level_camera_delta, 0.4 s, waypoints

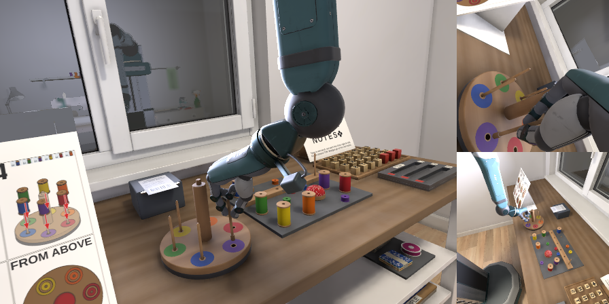R -17 229 444, -7 95 31, -94 -17 31, 0, tips 15 38 124, 16 56 126, 6 44 72. Base. Camera 323, -2 26 97, 100 9 0

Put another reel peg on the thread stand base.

R499500498500500500500t500501500i500499499m500500500 B500500500
